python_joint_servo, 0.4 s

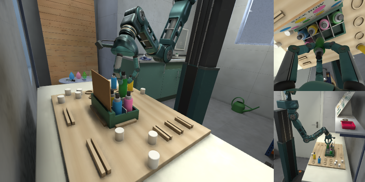R joints -30 19 109 16 -88 161, 450 255 1020, 3 4 -100, -58 -82 -5, 27, tips 0 -22 152, 19 11 152, -19 11 152. Torso joints 790. Base. Camera 536 728 1158, -27 -89 -35, -96 27 8
arm.servo_j([-0.528, 0.334, 1.902, 0.284, -1.538, 2.807])
arm.gripper.move(0.027)
arm.move_thumb(0.000, -0.022, 0.152)
arm.move_index(0.019, 0.011, 0.152)
arm.move_middle(-0.019, 0.011, 0.152)
torso.move(0.790)
base.move(0.000, 0.000, 0.000)

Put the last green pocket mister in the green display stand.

arm.servo_j([-0.540, 0.329, 1.866, 0.291, -1.493, 2.791])
arm.gripper.move(0.013)
arm.move_thumb(0.000, -0.001, 0.142)
arm.move_index(-0.007, -0.003, 0.136)
arm.move_middle(0.007, -0.004, 0.136)
